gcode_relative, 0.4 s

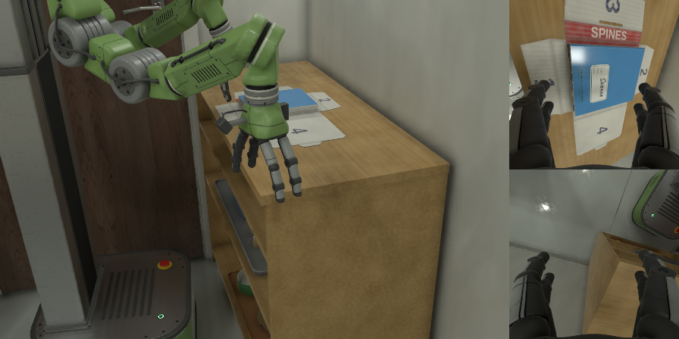R 428 -491 75, 0 0 -100, -46 89 0, 126, tips 19 -74 147, 18 74 147, -18 74 147, -18 -74 147. L 452 79 86, 41 6 -91, 90 13 42, 126, tips 18 74 146, 18 -74 147, -18 -74 147, -18 74 147. Base. Camera 340 -1414 545, 7 90 -44, 99 -10 -5

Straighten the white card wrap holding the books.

T1 G91 G1 X28.8 Y75.9 Z-4.5 A0.0 B0.0 C13.0 S126.1
T2 G91 G1 X36.7 Y52.1 Z-12.5 A-0.8 B11.6 C-2.8 S126.1
